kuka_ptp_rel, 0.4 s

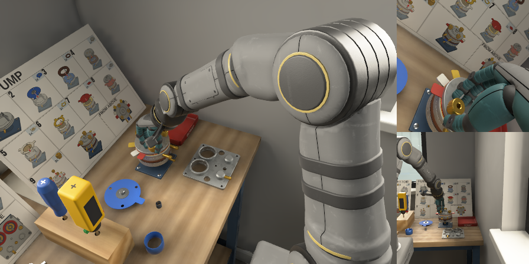R joints 51 18 22 114 6 14 -19, 476 -204 105, -2 1 -100, 95 -31 -2, 21, tips 13 22 105, 21 55 105, 6 56 105. Torso joints 573. Base. Camera 143 204 638, 33 -64 -69, -90 -43 -3

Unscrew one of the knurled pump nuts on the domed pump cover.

PTP_REL {A1 -37.52, A2 2.76, A3 -32.88, A4 -2.11, A5 -31.63, A6 9.25, A7 63.41}
GRIP(21.0)
SET_index({index_x -1.0, index_y 0.4, index_z 0.0})
